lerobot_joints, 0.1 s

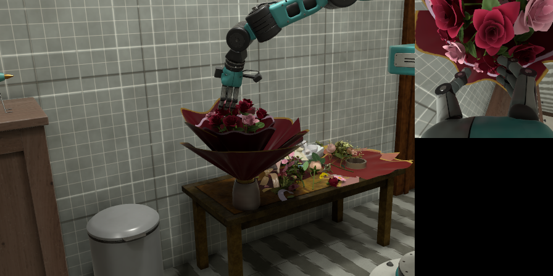R joints -69 85 35 34 44 -114, 399 603 387, 44 2 -90, -82 41 -40, 44, tips 0 -30 122, 19 29 123, 0 29 123, -19 29 123. Camera -714 1235 604, 86 -43 -25, -46 -89 -6
{"j1.pos": -68.9, "j2.pos": 85.2, "j3.pos": 34.5, "j4.pos": 34.2, "j5.pos": 43.5, "j6.pos": -114.5, "grip.pos": 41, "thumb_x.pos": 0.0, "thumb_y.pos": -29.5, "thumb_z.pos": 121.8, "index_x.pos": 19.3, "index_y.pos": 28.7, "index_z.pos": 122.8, "middle_x.pos": 0.0, "middle_y.pos": 28.8, "middle_z.pos": 123.2, "ring_x.pos": -19.3, "ring_y.pos": 28.5, "ring_z.pos": 123.2}

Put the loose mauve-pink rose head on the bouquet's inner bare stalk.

{"j1.pos": -68.9, "j2.pos": 85.2, "j3.pos": 34.5, "j4.pos": 34.2, "j5.pos": 43.5, "j6.pos": -114.5, "grip.pos": 48, "thumb_x.pos": 0.0, "thumb_y.pos": -32.7, "thumb_z.pos": 121.7, "index_x.pos": 19.3, "index_y.pos": 30.9, "index_z.pos": 122.8, "middle_x.pos": 0.0, "middle_y.pos": 32.1, "middle_z.pos": 123.2, "ring_x.pos": -19.3, "ring_y.pos": 31.1, "ring_z.pos": 123.2}
